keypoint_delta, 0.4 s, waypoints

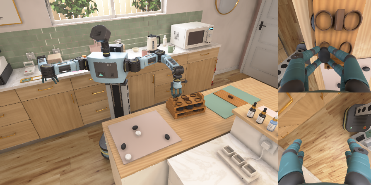R -874 735 1392, 0 100 0, 99 0 -17, 112, tips 19 -66 131, 19 66 131, -19 66 131, -19 -66 131. L 269 765 1135, -1 100 0, 27 0 -96, 17, tips 19 15 131, 19 -18 131, -19 -15 130, -19 15 130. Base. Camera 916, -2 54 84, 100 4 0

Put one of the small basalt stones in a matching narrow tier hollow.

R500500500500500500500500500 L500505500498501515506501486t499490497i501517493m501513495r501487495
